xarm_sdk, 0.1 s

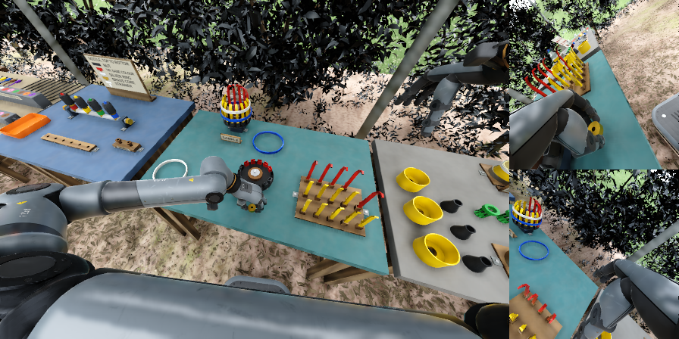R 511 -327 380, 0 0 -100, 100 0 0, 96, tips 17 -13 122, 29 106 123, 6 107 125, -18 107 121. L 389 49 38, 0 0 -100, -8 100 0, 22, tips 17 -28 123, 25 -67 125, 6 -67 125, -13 -41 57. Base. Camera 125 8 617, 60 7 -79, 11 -99 0
right.set_servo_cartesian([511.0, -327.3, 379.8, -179.9, -0.1, 89.9])
right.set_gripper_position(850)
right.move_thumb(16.8, -12.7, 121.9)
right.move_index(29.1, 106.0, 123.5)
right.move_middle(5.6, 107.0, 124.6)
right.move_ring(-18.0, 106.8, 121.1)
left.set_servo_cartesian([388.8, 49.5, 38.3, -179.8, -0.1, -175.5])
left.set_gripper_position(196)
left.move_thumb(17.0, -28.2, 123.2)
left.move_index(25.3, -66.8, 124.8)
left.move_middle(5.6, -67.0, 124.7)
left.move_ring(-13.4, -41.4, 57.0)
base.move(0.0, 0.0, 0.0)

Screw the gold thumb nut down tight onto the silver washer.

right.set_servo_cartesian([510.7, -327.3, 380.0, -180.0, -0.1, 89.9])
left.set_servo_cartesian([398.9, 49.6, 92.2, -179.8, -0.1, -171.5])
left.set_gripper_position(64)
left.move_thumb(18.0, -38.2, 121.2)
left.move_index(25.3, -62.5, 124.3)
left.move_middle(5.6, -62.7, 123.4)
left.move_ring(-13.4, -43.4, 56.0)
